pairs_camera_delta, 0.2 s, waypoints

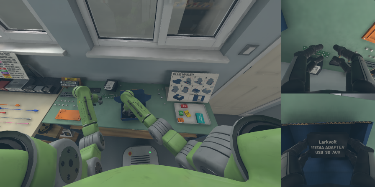R -89 165 854, 1 56 83, -100 7 -3, 93, tips 18 -55 147, 18 54 147, -18 53 147, -18 -55 147. L -376 76 812, -6 33 94, -97 20 -13, 26, tips 18 21 147, 18 -21 147, -18 -21 147, -18 21 146. Base. Camera 858, 0 -56 -83

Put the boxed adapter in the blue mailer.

R: position x=+0 y=+16 z=+24 rotation rx=+0.4 ry=-0.4 rz=+0.3 grip=-15 thumb thumb_x=+0 thumb_y=+14 thumb_z=+0 index index_x=+0 index_y=-22 index_z=+0 middle middle_x=+0 middle_y=-23 middle_z=-1 ring ring_x=+0 ring_y=+25 ring_z=+0 | L: position x=+1 y=+0 z=+0 grip=+1 index index_x=+0 index_y=+0 index_z=+0 middle middle_x=+0 middle_y=+0 middle_z=+0 ring ring_x=+0 ring_y=+0 ring_z=+0 | base forward=+0 left=+0 turn_left=+0.0
